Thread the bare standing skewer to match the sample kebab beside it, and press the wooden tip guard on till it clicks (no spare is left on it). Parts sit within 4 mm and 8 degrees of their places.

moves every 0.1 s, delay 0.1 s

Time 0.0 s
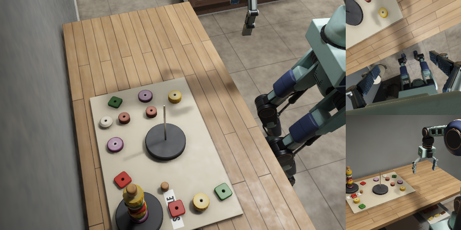C555 R549639434500600500489500599138e632547453

hold
B501502500
B504508500
B508516500
B512523500
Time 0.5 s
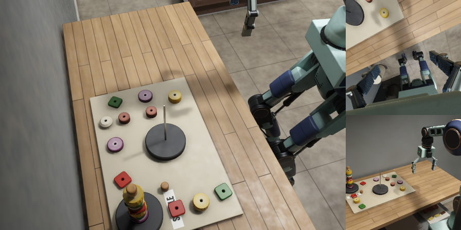C555 R548639432500600499489501599138e632547451

B514528500
B515531500
B516531500
B515528500
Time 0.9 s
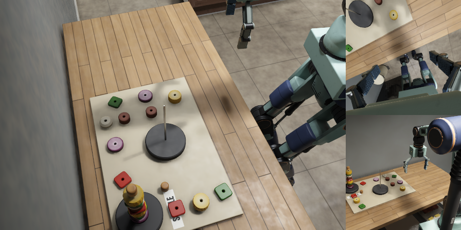C555 R543639418500600499489501599138e627547439

B512524500
B509518500
B505511500
hold
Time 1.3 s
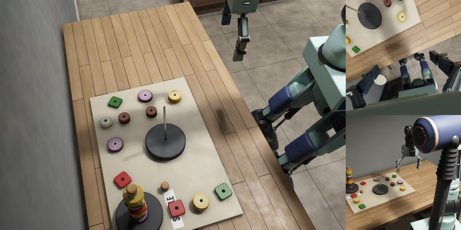C555 R539639407500600500489500599138e622547426

hold
R492507503 B500500500
R482516504
R471526505499498503500
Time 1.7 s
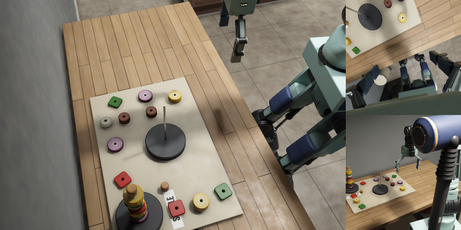C555 R537641408500600500489500599138e621547427

R465531508499497506460
R462533510498496510460
R459535509497494512460
R459535509497493514460
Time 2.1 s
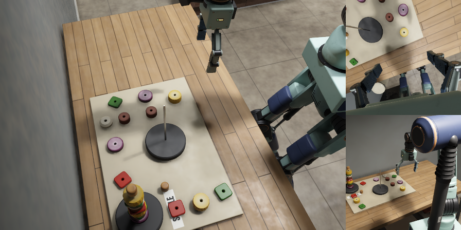C555 R521655411490599497484502599123e609550428

R459535510497493515460
R459535510496493515468
R460535509496493514500
R460536508497493514500
